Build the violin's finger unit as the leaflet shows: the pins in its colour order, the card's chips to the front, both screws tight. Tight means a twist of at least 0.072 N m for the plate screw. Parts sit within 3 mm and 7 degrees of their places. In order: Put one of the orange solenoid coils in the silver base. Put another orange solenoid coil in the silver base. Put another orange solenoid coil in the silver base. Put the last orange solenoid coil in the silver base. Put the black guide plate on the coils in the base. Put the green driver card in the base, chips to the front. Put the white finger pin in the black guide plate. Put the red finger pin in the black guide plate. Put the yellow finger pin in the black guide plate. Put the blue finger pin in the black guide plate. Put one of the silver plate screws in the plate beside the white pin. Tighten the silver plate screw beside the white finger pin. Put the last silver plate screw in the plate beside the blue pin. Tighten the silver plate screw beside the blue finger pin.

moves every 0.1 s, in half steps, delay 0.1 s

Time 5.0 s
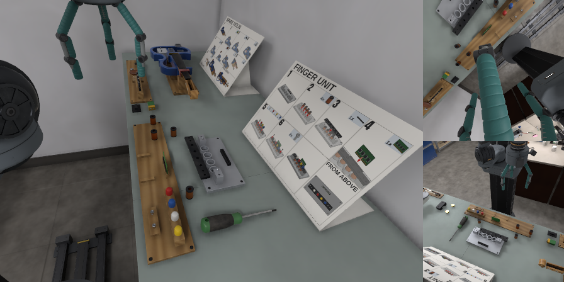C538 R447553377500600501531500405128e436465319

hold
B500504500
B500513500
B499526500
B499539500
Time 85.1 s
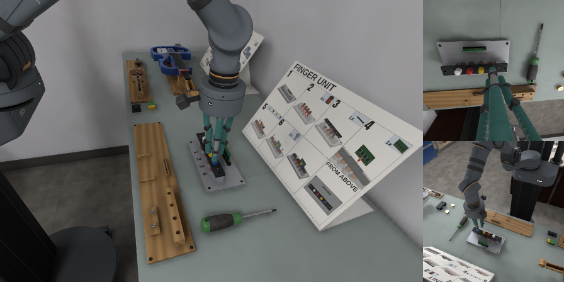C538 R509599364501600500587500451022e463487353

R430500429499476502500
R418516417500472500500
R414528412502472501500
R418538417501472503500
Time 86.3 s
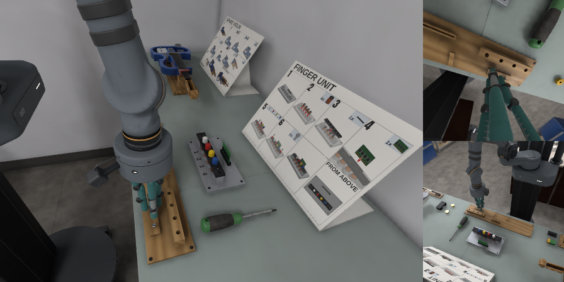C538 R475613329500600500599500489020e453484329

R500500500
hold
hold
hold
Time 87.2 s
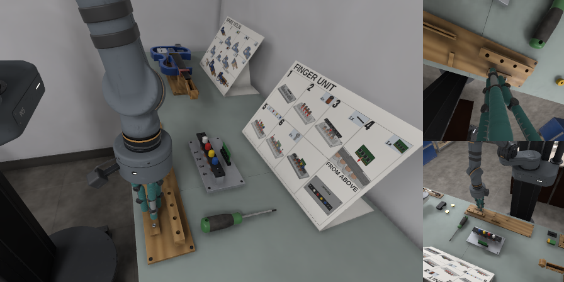C538 R475614329500600500599500489020e454485329

R500512500
R500508500
hold
R500500500500500500480
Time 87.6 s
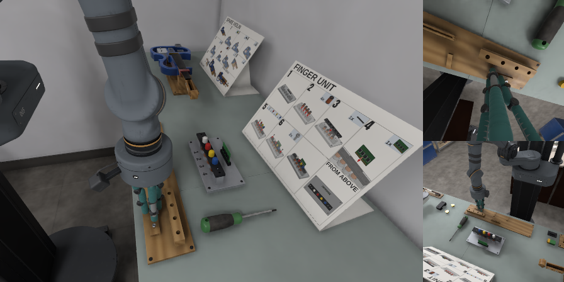C538 R475617329500600500599500489020e456486329

hold
hold
hold
hold
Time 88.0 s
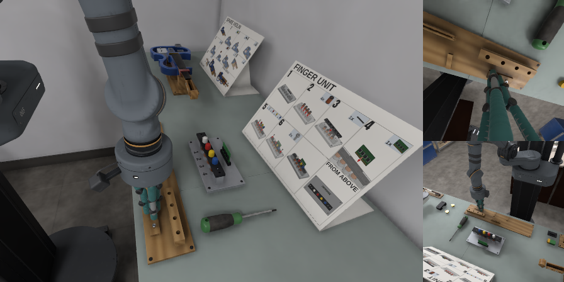C538 R475617329500600500599500489009e456486329

hold
hold
hold
hold
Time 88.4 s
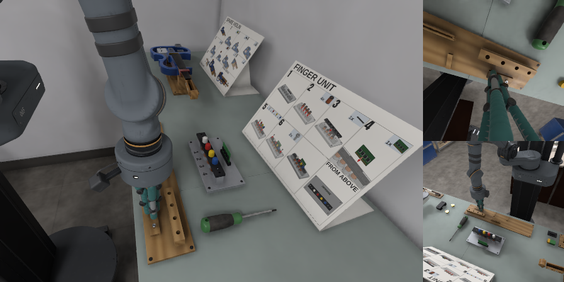C538 R475617329500600500599500489008e456486329

R500490500
R501476503500498500500
R506452515500488500500
R512432532500476500500
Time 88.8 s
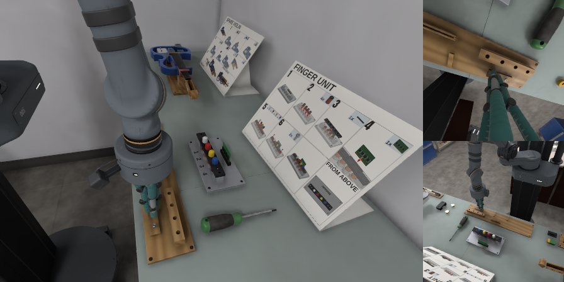C538 R475614329500600500600500490008e454485329

R520428557500460500500
R528438580499444502500
R538460599499426502500
R545478615502414501500
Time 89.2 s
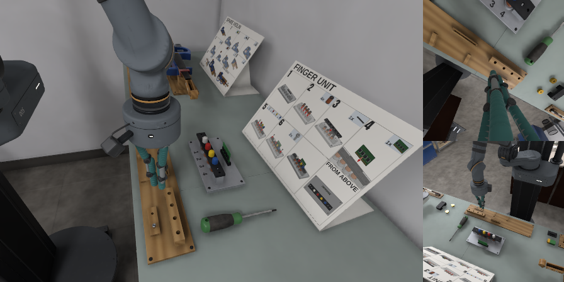C538 R479600341501600500598499519008e446476337

R547492621502412501500
R545498620500414500500
R543500619501414498500
R545502620503414499500
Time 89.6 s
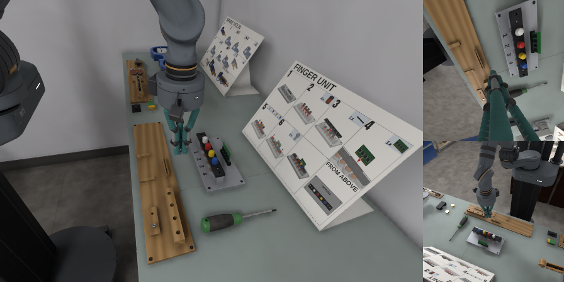C538 R489597366499600499567501574008e451479352

R543508611503418499500
R539518598503426499500
R530528577502442497500
R521532553502460497500
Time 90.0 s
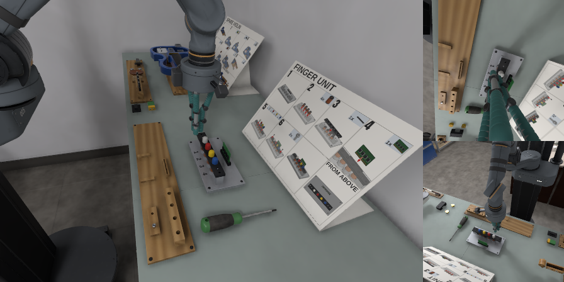C538 R498599391499600500512501599008e458487368

R511526529501478498500
R506518510503492499500
hold
hold
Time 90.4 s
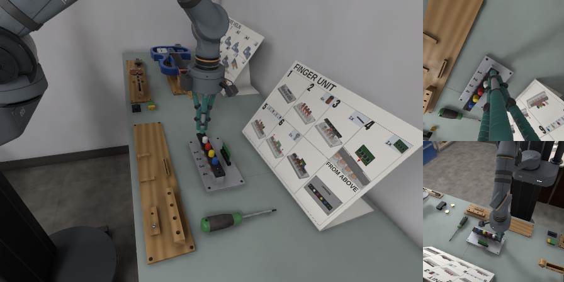C538 R501604399500600500492500600008e462492375

hold
hold
hold
R500502500497500501500
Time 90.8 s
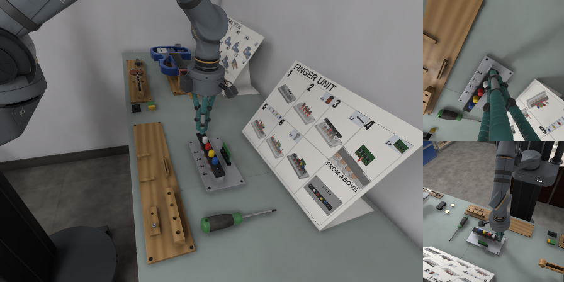C538 R500605398500600501492499600008e462492374

R497506501
R499510502
R500512500
R500512500
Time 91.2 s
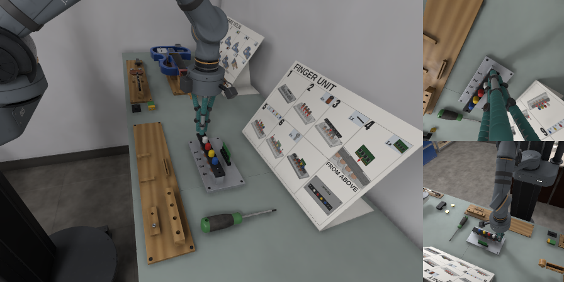C538 R500606398500600499492501600008e462493375

R500512500
R500508500
R498504499
hold
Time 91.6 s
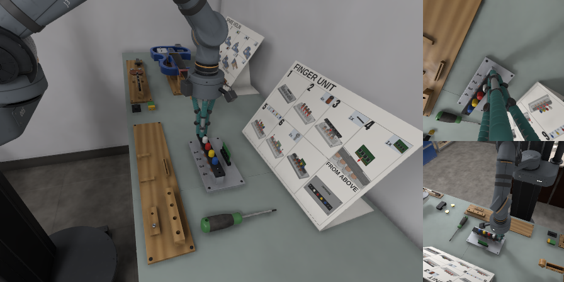C538 R500608399500600499492501600008e463494376

hold
R500504500500546500500
R500504500500592500500e500506496
R500504500500608500500
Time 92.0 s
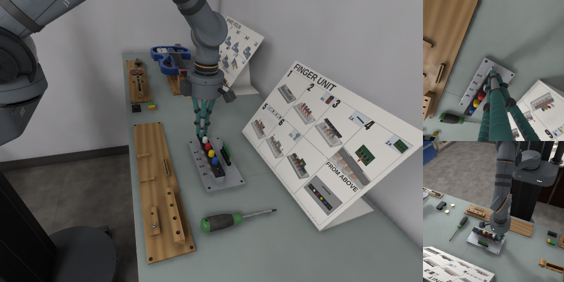C538 R500608399500600500505500600008e463494376

R500504500500610500500
R500504500499612502500
R500504500499614502500
R500504500499612502500
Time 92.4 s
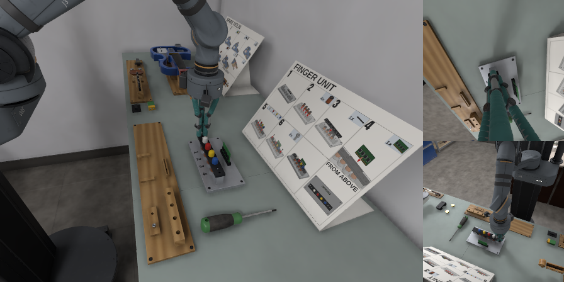C538 R500608399500600500577500564008e463494375

R500504500500612500500
R500504500498612499500
R500502500499612502500
R500502500499612502500
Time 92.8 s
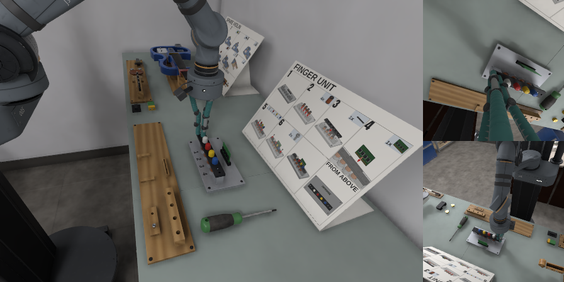C538 R500608399500600500599500485008e464493376

R500502500500612500500
R500502500500610500500
R500502500500610500500
R500502500500610500500
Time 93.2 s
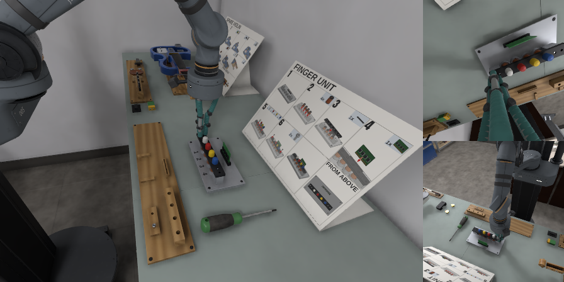C538 R500608399500600500555500416008e464492377

R500502500500612500500
R500502500499612502500
R500502500501610503500
R500502500502612501500e502502497
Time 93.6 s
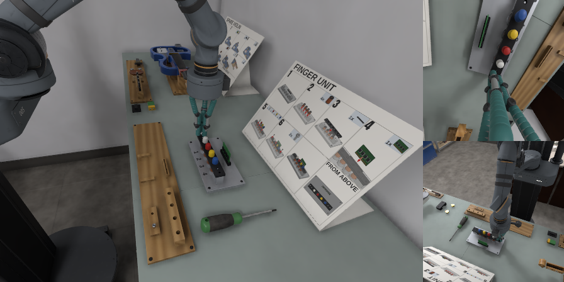C538 R500608399501600500475500403008e464491379

R500502500500612500500
R500502500500610500500
R500502500500610500500
R500502500500610500500
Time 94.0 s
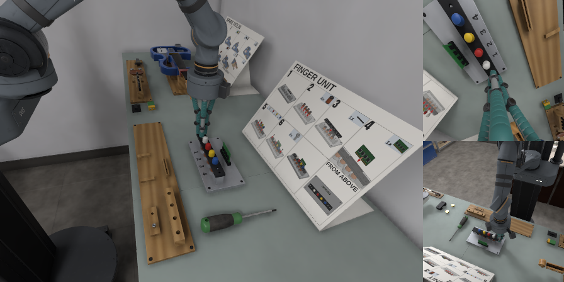C538 R500608399500600500411500454008e464491379

R500502500500612500500
R500502500500612500500
R500502500500612500500
R500502500500612500500
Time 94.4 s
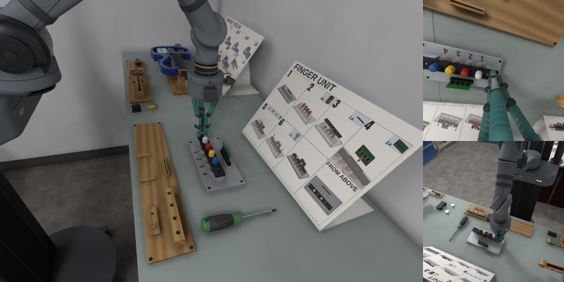C538 R500608399501600500406501535008e464490381

R500502500500602500500
R500502500500564500500
hold
hold
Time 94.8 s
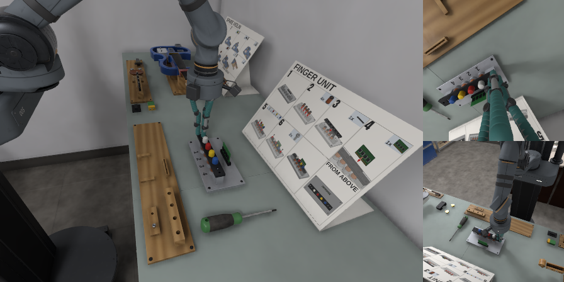C538 R500608399501600500450501587008e464489382

hold
R500502500499500502511
hold
hold
